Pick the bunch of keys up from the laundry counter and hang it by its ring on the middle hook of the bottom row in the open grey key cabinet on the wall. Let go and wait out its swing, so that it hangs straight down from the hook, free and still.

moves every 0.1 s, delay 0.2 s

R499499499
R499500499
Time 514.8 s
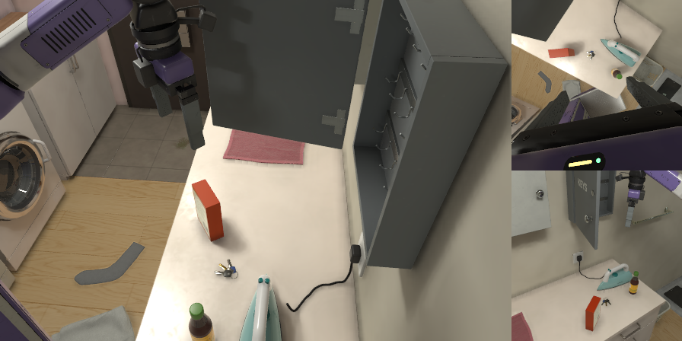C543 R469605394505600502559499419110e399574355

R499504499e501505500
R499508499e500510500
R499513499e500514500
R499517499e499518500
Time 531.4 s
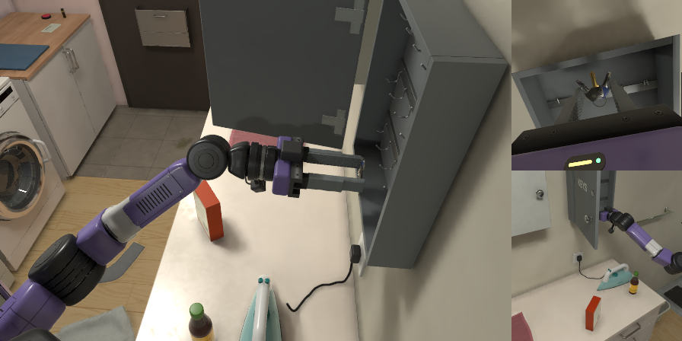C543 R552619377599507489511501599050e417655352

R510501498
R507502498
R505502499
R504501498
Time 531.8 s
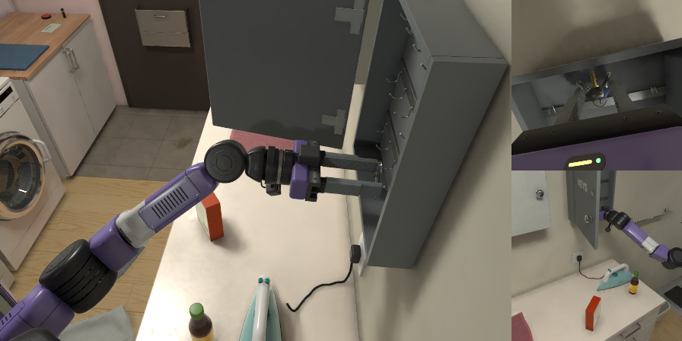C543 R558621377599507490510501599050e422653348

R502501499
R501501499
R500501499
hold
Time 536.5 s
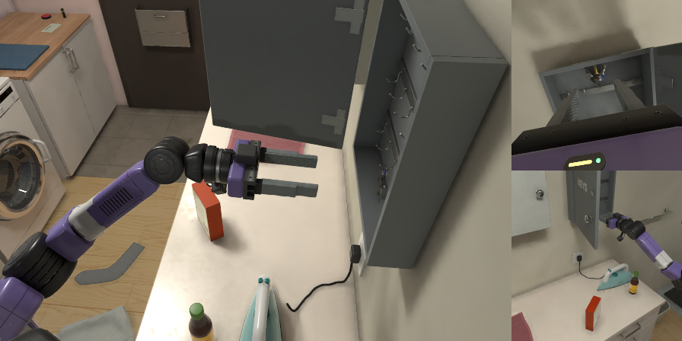C543 R530622380599507490510501599065e395663361

hold
hold
hold
hold
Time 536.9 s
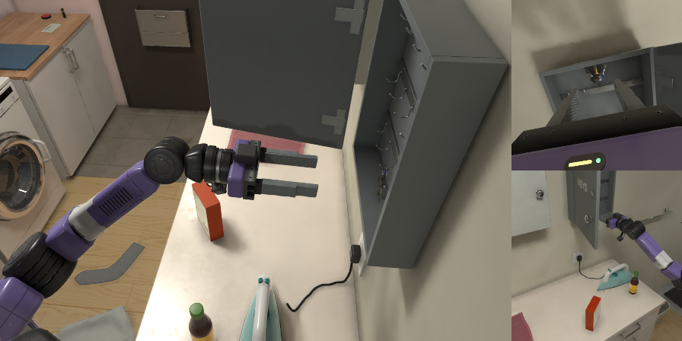C543 R530622380599507490510501599065e395663361

hold
hold
hold
hold
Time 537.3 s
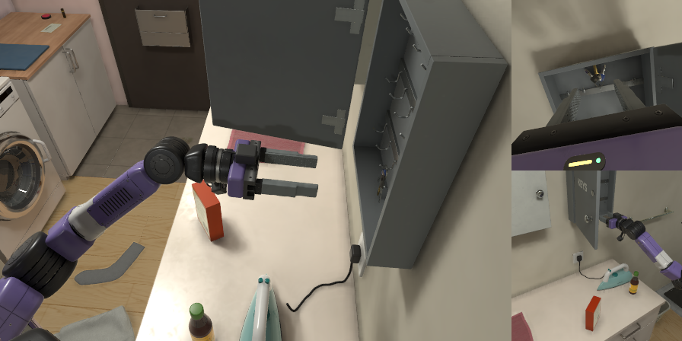C543 R530622380599507490510501599065e395663361

done
